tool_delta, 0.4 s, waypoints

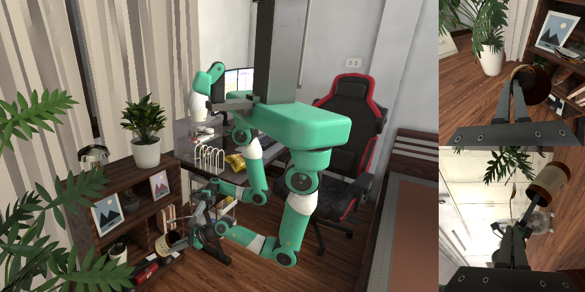R -93 660 840, -31 6 -95, 11 99 3, 2. L -187 752 750, -86 51 5, -6 -20 98, 5. Base. Camera 1368, 0 37 93, 100 -1 0

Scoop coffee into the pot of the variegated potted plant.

R501510501500500500498 L493498504500500500498 B500500500
